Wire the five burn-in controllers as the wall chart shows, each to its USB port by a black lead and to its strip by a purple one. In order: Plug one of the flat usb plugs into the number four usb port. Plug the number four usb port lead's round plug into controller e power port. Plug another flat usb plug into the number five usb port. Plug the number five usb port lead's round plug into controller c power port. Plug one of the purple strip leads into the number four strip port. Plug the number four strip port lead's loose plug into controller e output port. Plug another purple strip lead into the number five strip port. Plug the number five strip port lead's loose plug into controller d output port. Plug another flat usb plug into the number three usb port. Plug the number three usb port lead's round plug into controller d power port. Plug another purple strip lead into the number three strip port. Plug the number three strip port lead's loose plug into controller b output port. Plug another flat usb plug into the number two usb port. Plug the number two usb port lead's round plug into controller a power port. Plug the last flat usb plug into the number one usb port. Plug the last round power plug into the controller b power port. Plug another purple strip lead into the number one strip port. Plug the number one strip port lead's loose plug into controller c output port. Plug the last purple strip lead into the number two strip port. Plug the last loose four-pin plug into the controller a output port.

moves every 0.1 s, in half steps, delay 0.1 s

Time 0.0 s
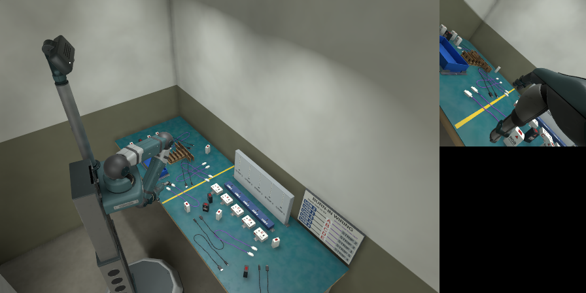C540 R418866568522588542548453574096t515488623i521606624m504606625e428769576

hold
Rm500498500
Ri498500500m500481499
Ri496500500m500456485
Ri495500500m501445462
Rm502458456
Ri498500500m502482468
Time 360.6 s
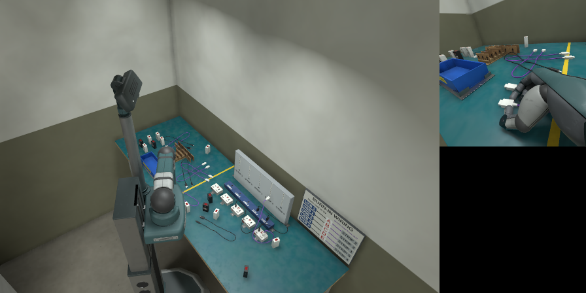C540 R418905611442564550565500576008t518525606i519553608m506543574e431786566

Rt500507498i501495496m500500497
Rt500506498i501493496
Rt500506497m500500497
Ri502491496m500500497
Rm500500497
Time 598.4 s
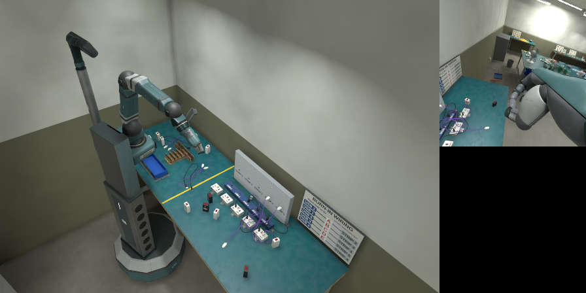C540 R477745527539592509531496405000t517540605i519551607m507544568e382695611

R385498495509518510500
R386498501509518510500
R388498506511518510500
R395498507511518510500
R407498509509516508500
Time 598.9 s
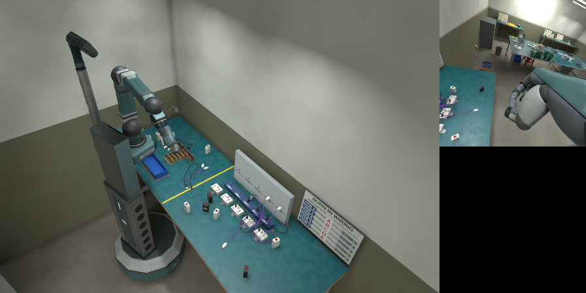C540 R448745529534593511515506401000t517540605i519551607m507544568e371695623

R427500510507512507500
R450500508505508505500t501502500
R471500501
hold
hold
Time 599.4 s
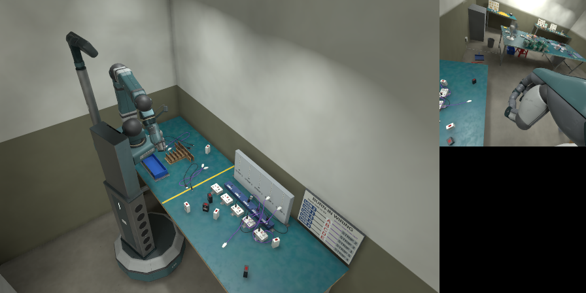C540 R437744531532594512508510401000t517540606i519552607m507544568e368695628

R498500500
hold
R500502502500498502500t500499500i500501500m500500501
R504504503499494504500t500492502i499509501m500499503
R513510508501488506500t499485502i498517501m500500505
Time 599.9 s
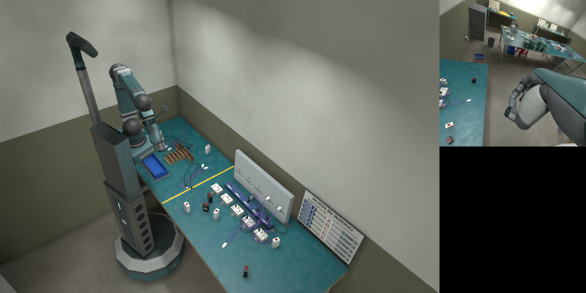C540 R437745531531594512509510401000t517539606i519552608m507544568e368695628

R520516515500482510500t500484501i498517500m499500505
R525522520500476512500m500500502
R528526525502472514500t500496498m500500502
R532528528501468516500t500499499
R534528530499468516500i500499500
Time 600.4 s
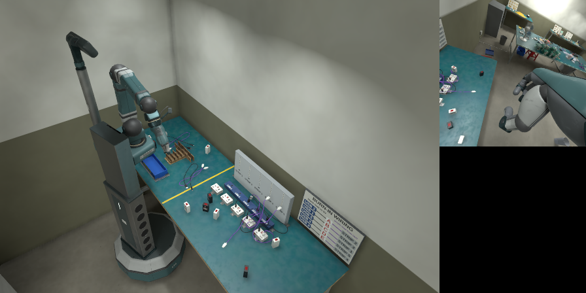C540 R443751536516597518530513406019t517523606i517571608m506544574e370695625

R533530532500468514500i500499500
R531530532502468514500t500501500
R529528531501466516500
R529528531500466514500
R529528533500466514500
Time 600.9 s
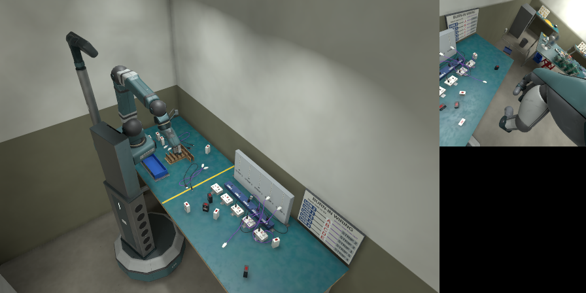C540 R449759544496598520555519419018t517524606i517570608m506544574e373695620

R529528535500466514500
R529528535500466514500
R527528535500468512500
R527528535500468512500
R524528536500466512500
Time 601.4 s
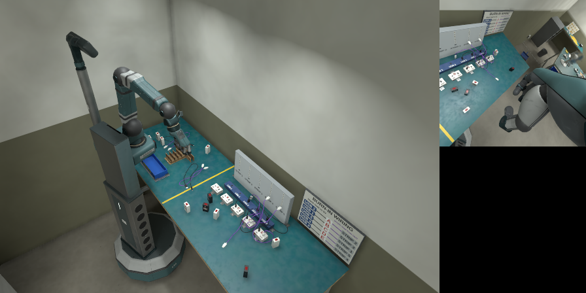C540 R455766552478596516574527439018t517524606i517570608m506544574e377695617

R524528536500466512500
R522530536500466512500
R522530536500466512500
R520528538500466512500
R520528538500466512500
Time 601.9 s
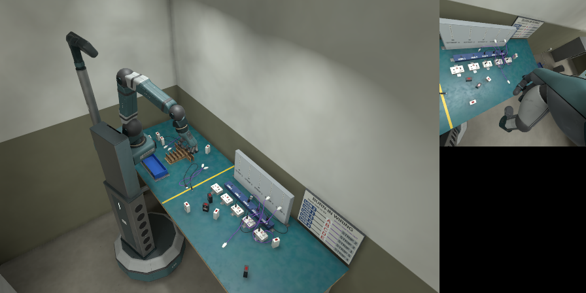C540 R460773561464593506586536465018t517524606i517570608m506544574e382695614

R520528538500466512500
R520528538500466510500
R518528537500466510500
R514528539500466510500
R514528539500466510500
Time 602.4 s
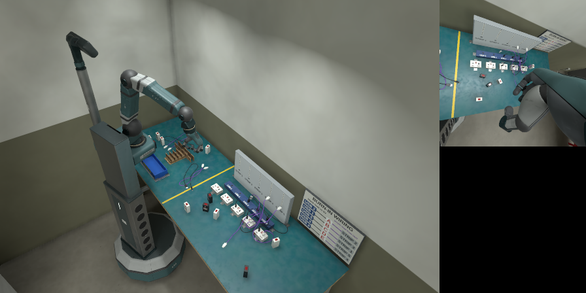C540 R464781569455589493589545493018t517524606i517570608m506544574e387696612

R514530539500466510500
R514528539502466511500
R512528538502466511500
R512528538500466510500
R510528538500466510500
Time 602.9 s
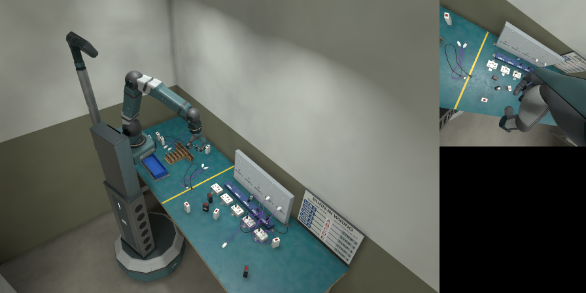C540 R467788578451585479582553521018t517524606i517570608m506544574e393697612

R510528538500464510500
R508528538501464508500
R508530538503466509500
R506528537502466511500
R506528537502466511500
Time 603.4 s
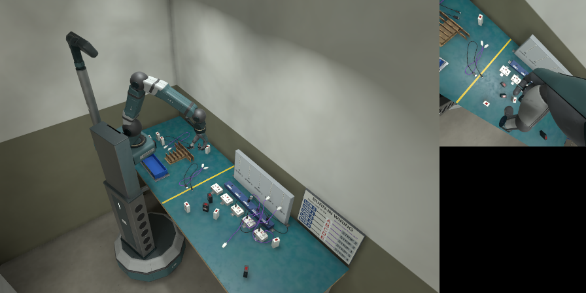C540 R469796588453581465566559546018t517524606i517570608m506544574e400699612

R504528535503466509500
R504528535503466509500
R502528537503464509500
R502528537503464509500
R502528535503466509500
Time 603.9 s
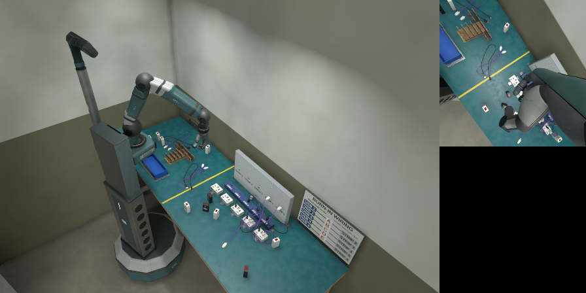C540 R471803597460578452543562565018t517524606i517570608m506544574e406701614

R500528535503466509500
R500528535505464509500
R500528535505464509500
R498528534505466509500
R496528534504466511500
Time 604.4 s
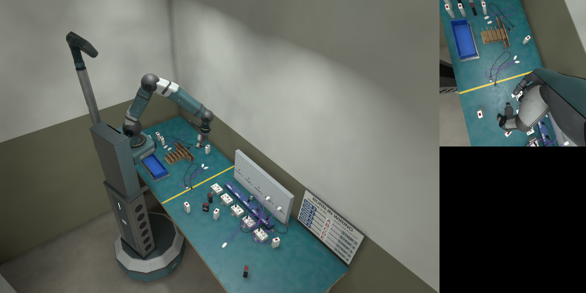C540 R471810606470577443515562577018t517524606i517570608m506544574e412704617

R496528534504466511500
R497528532505466509500
R495530532505466509500
R495528532505466509500
R494528534506466511500
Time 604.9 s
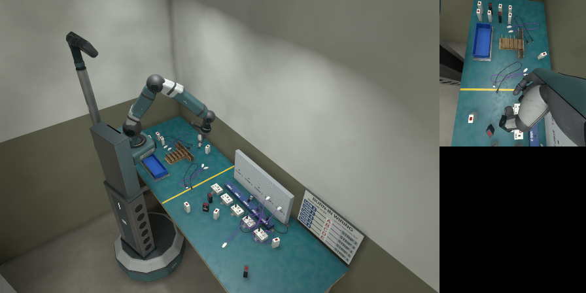C540 R471818615482577439485559579018t517524606i517570608m506544574e418707622

R494528534506466511500
R495530532507466509500
R493528529507466509500
R491528531506466511500
R491528531506466511500
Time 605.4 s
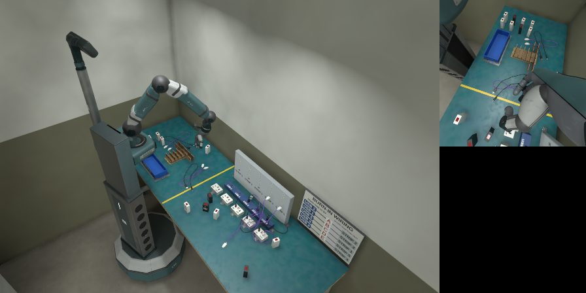C540 R469826624494579440455552573018t517524606i517570608m506544574e423711627

R491528531506466511500
R491528531508466511500
R491526527506470511500
R494524523507474509500
R495518517505478507500
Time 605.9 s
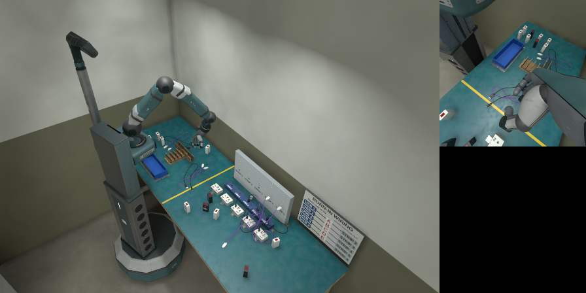C540 R468833633503583444431542559018t517524606i517570608m506544574e428716633

R496512512503486505500
R497506506502492502500
hold
hold
hold
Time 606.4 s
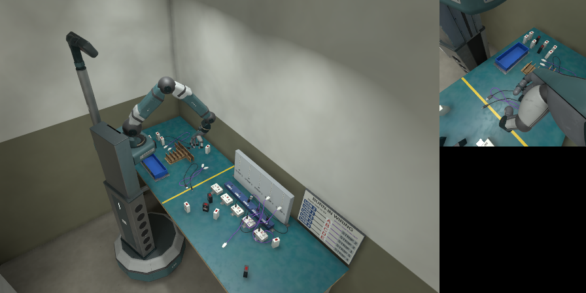C540 R467835635505584446426539555018t517524606i517570608m506544574e429717634

B499500498
B496500492
B491500484
R498500498 B486500475
R499500496 B481501466
B477501458
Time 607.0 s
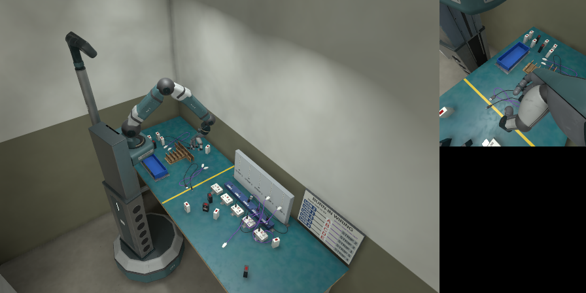C540 R465835626502584446429539559018t517524606i517570608m506544574e427717626

B473501452
B469501447
B465502439
R498498498 B462502432
B460503428
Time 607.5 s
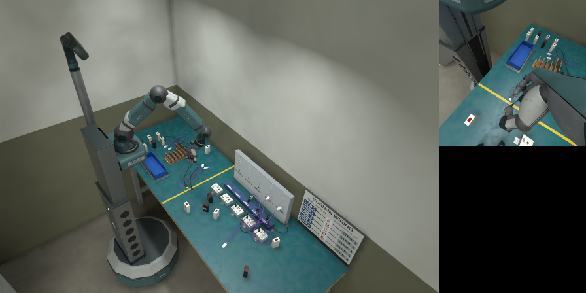C540 R456835594491584446442539571018t517524606i517570608m506544574e417717600

B457503424
B455503421
R498500500 B453504419
R498500500500502500500 B452504415
B452504416
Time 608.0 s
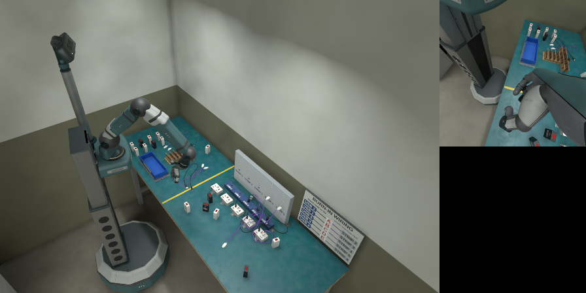C540 R430835552476584451465539585018t517524606i517570608m506544574e395717569

R500500500500500500500 B452504416
B452504415
B452504417
B454504419
B456504422
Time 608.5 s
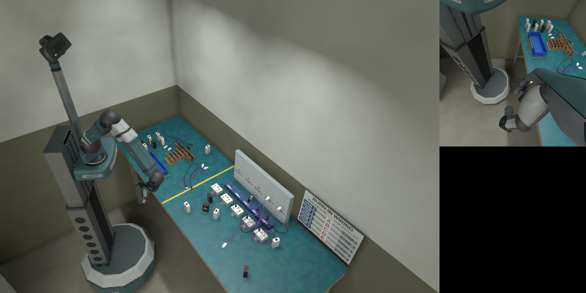C540 R391835517462584461493539592018t517524606i517570608m506544574e362717544

B458503426
R504500503 B460503431
B463503436
B466503441
B470502449
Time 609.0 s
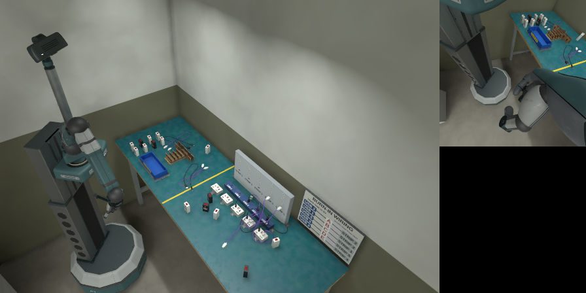C540 R351835499453584472517539590018t517524606i517570608m506544574e331717533

R502500502 B474502456
B478502463
B482501469
B487501478
R504500501 B492501485
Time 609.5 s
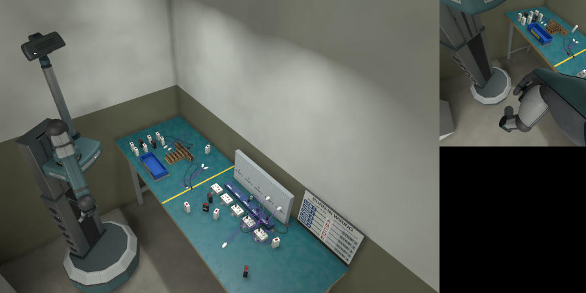C540 R327835494450584479530539587018t517524606i517570608m506544574e314717530

R506500501 B497501491
hold
hold
hold
hold
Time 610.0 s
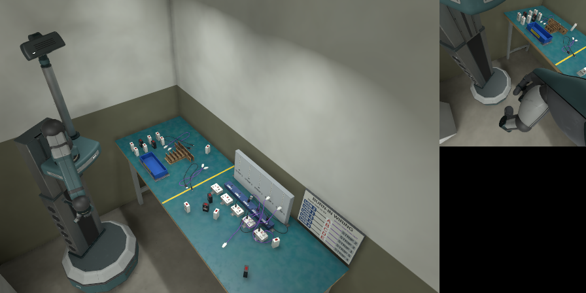C540 R325835494449584480531539586018t517524606i517570608m506544574e313717530

hold
hold
B500500500
B503500500
B509500499
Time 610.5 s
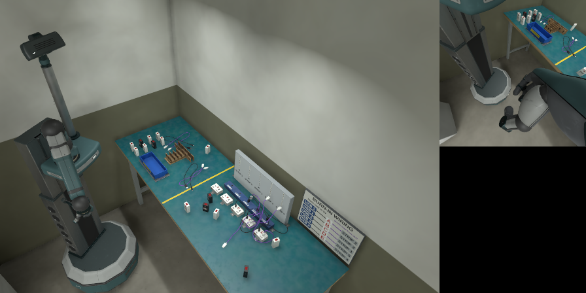C540 R324835493449584480532539586018t517524606i517570608m506544574e313717530

B516500497
B523500493
B530500491
B536499488
B542499487
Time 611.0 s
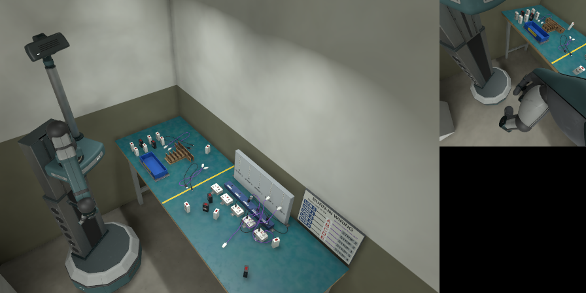C540 R334834489449584480531539586018t517524606i517570608m506544574e325717525

B548499487
B554499488
B559498487
B563498487
B567498489
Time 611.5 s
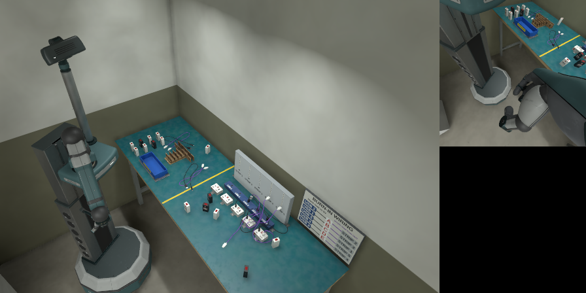C540 R356835476448584482535540585018t517524606i517570608m506544574e349717511

B570498490
B572498489
B574498490
B575498491
B575498491
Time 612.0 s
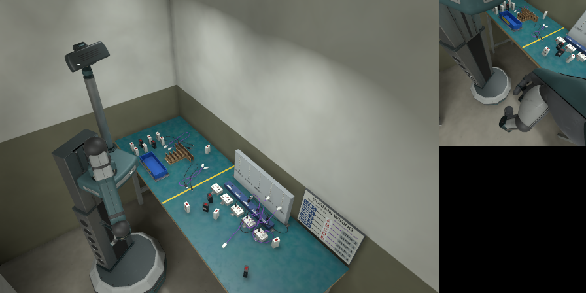C540 R386835457448584484538539583018t517524606i517570608m506544574e381717493

B575499491
B574499492
B573499491
B571499490
B567499491
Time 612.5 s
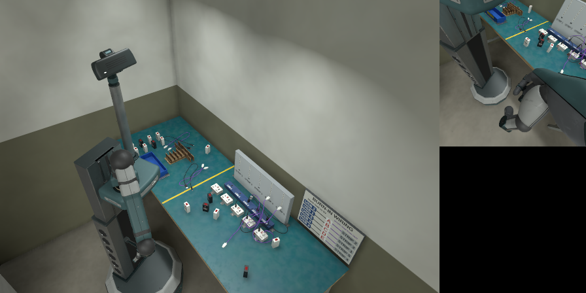C540 R416835437447584486541539582018t517524606i517570608m506544574e413717473

B564499492
B559499493
B555499493
B550499494
B545499495
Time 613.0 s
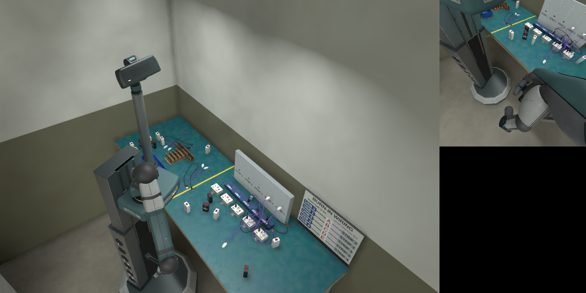C540 R441835420447584488544539581018t517524606i517570608m506544574e437717456

B538499496
B531500497
B525500498
B518500498
B511500497
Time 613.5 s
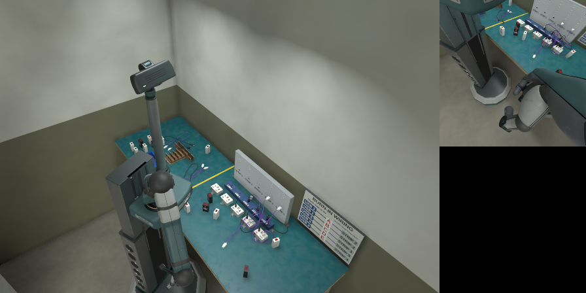C540 R454835410446584489545539580018t517524606i517570608m506544574e449717447

hold
hold
R500500502 B500500500
R512504504502496500500
R525508508504492501500
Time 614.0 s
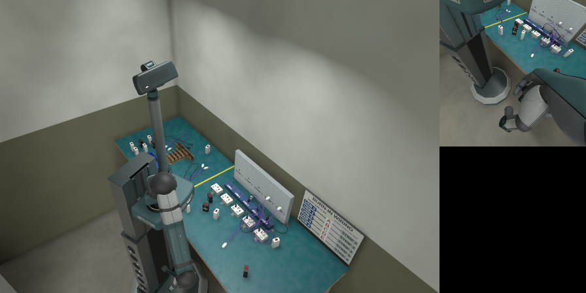C540 R456835409447584489545539580018t517524606i517570608m506544574e451717447

R546514518506486503500
R562520529508480503500
R579528537509474506500
R588532547511470506500
R587534553513468508500
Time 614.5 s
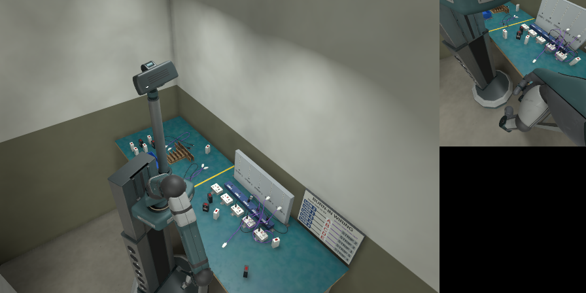C540 R472840416446583485529535589018t517524606i517570608m506544574e465723447

R584534558511468508500
R579534564511468508500
R576534567511468508500
R569534572511468510500
R567534576511468510500
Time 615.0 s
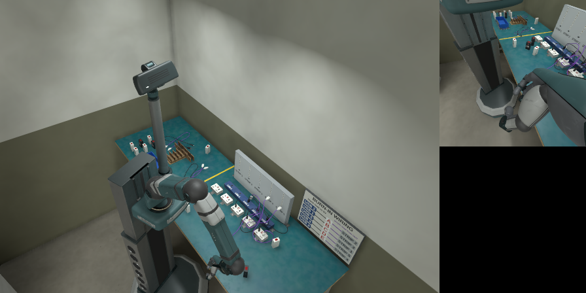C540 R492848431445580478501528596018t517524606i517570608m506544574e481732453

R562534581509468510500
R557534584508468511500
R552534588508468511500
R546534591506468511500
R539534594506468511500
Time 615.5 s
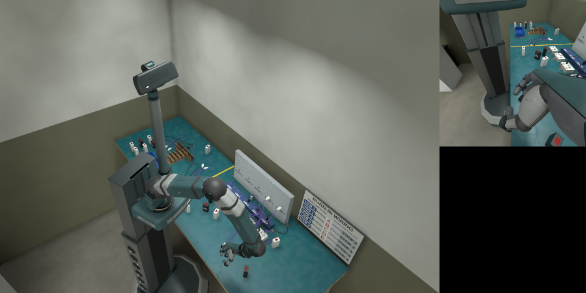C540 R510857455444576465467518593018t517524606i517570608m506544574e502746471

R535534597506468513500
R530534598504466513500
R524534599504468513500
R516536602502468514500
R510536601502468514500
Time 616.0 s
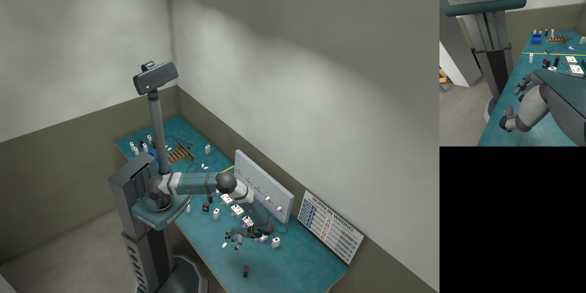C540 R519866482448570451439509578018t517524606i517570608m506544574e512760494

R504538598502468512500
R499540591500470512500
R496548572500476510500
R495558552501484506500
R495570528499490504500
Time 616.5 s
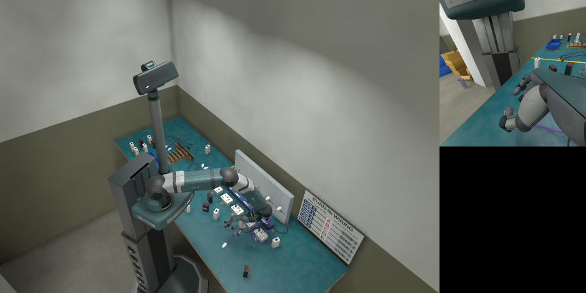C540 R519877505455565439420501560018t517524606i517570608m506544574e514777514

R498574510
R500572500
R500562498
R498544500
R500528500
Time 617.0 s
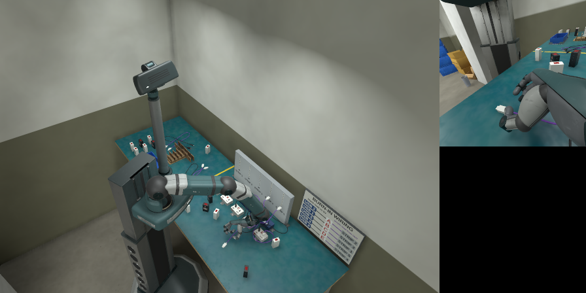C540 R519893507455564437418500558018t517524606i517570608m506544574e512794515

R500514500
hold
hold
hold
R495502495
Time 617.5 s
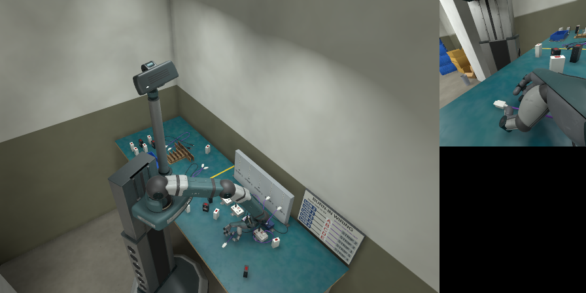C540 R519897507456564437418500558018t517524606i517570608m506544574e512798515

R489506490500502500500
R481512483500504500500
R473518479500504500500
R471520479500504500500
R474520484500504500500
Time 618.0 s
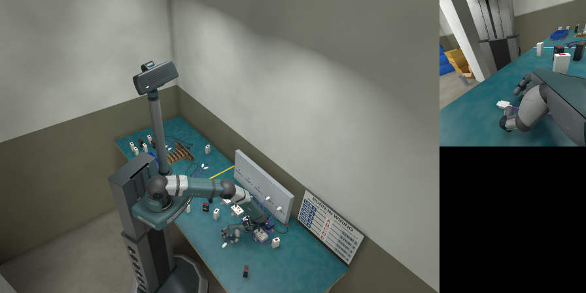C540 R514900504454564439420500560018t517524606i517570608m506544574e512797512

R484522489
R493522495
R496518497
R498512498
R500506500500500498500
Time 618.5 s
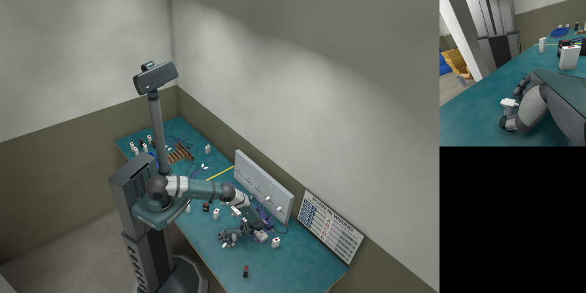C540 R511905502453564440421500561018t517524606i517570608m506544574e512801511

hold
hold
hold
hold
Rt500504500i500495500
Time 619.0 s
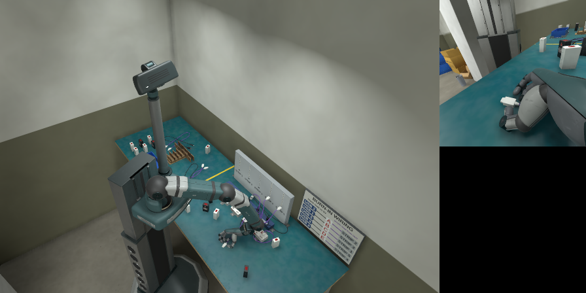C540 R511905502453565440421499561018t517524606i517570608m506544575e512800511

hold
Ri500495500
Rt500503500i501495500
Ri501495500
Rt500502500i501495500
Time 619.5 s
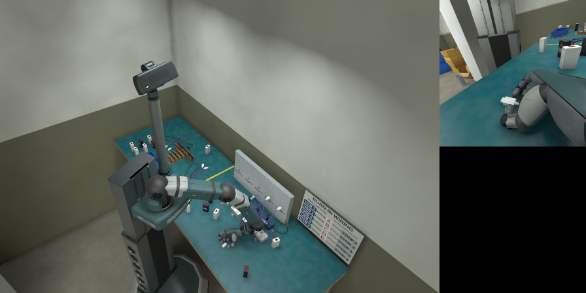C540 R511905502453565440421499561010t518529606i518564608m506544575e512800511

Rt500503500i500495500
Rt500503500i500495500
Ri500497500
Rt500501499i501497499m500499499
Rt500504498i501495497m500500497
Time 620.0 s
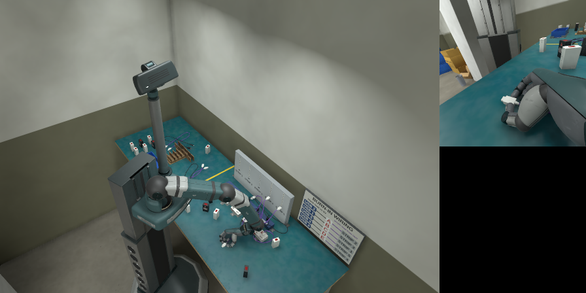C540 R511905502453565440421499561006t518531607i518559608m506544575e512800511

Rt500507497i501493496
Rm500500497
Ri501493497m500500497
Rm500500497
Rm500500497
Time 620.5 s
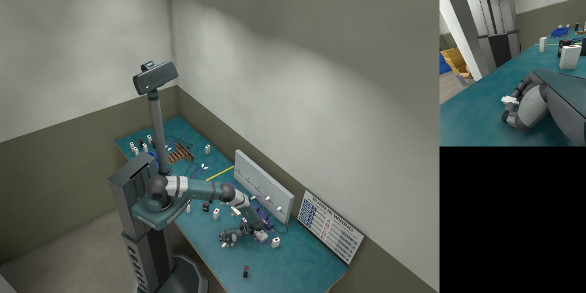C540 R511906502453565440421500561005t518532607i518559608m506545572e512800511

hold
Rt500506497m500500497
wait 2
Rm500500497
R500500502
R500498502
R498498502m500500497
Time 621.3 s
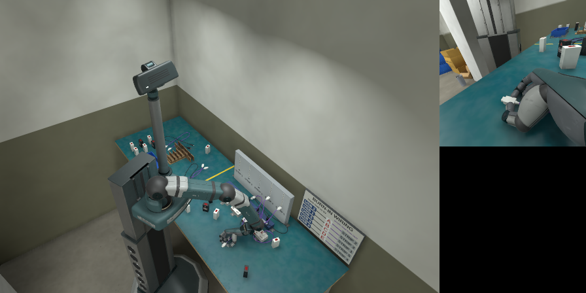C540 R511905502453565440421500561005t518532607i518559609m506545566e512800511

R498498500t500504498i501494497
R500498500t500502499i501495498
Rm500499501
Rm500499502
hold
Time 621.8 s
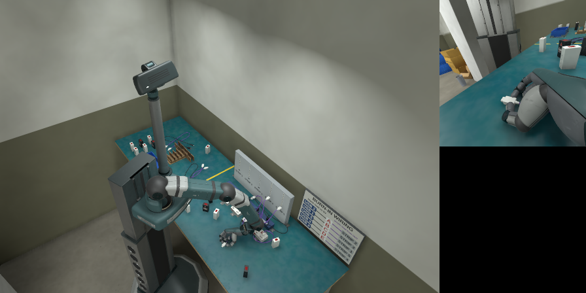C540 R511905502453564440421500561005t518532607i518559609m506545565e512799511

R500496500t500505497i501493496m500499502
R500490500t501510495i502488493
R500482500t501513493i503485491m500500499
R498476498
R500476498t501514493m500501498
